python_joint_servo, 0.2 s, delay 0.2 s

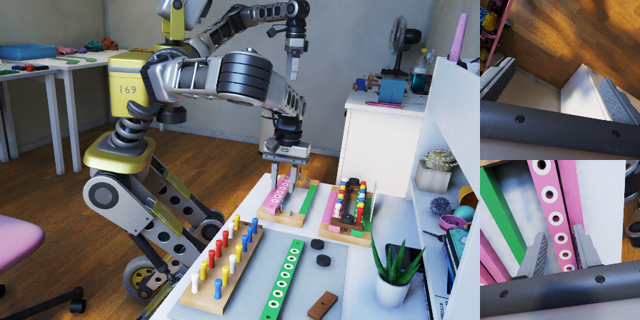R joints 108 55 -122 124 -91 70 -3, 355 -217 40, 0 0 -100, -94 35 0, 35. L joints 129 45 -108 100 118 -97 52, 416 209 272, 0 0 -100, 0 100 0, 110. Torso joints 228. Base. Camera 199 -1128 448, 4 94 -35, 100 -2 5
right.servo_j([1.887, 0.960, -2.135, 2.169, -1.590, 1.224, -0.050])
right.gripper.move(0.035)
left.servo_j([2.258, 0.794, -1.877, 1.739, 2.067, -1.692, 0.902])
left.gripper.move(0.110)
torso.move(0.228)
base.move(0.000, 0.000, 0.000)

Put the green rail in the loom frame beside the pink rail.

right.servo_j([1.977, 1.242, -2.134, 2.179, -1.567, 1.354, -0.310])
